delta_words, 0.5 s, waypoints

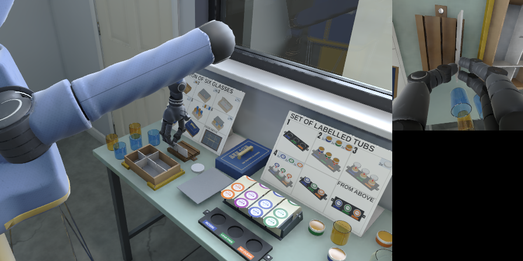R -113 867 1314, -11 99 -10, -73 -14 -67, 0, tips 0 -10 176, 15 9 177, -15 9 178. Base. Camera 931, -1 53 85, 100 1 0

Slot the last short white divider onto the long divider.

R left 3 up 58 near 8 cw 5 open 1t500522489i500485493m500483492 B500500500
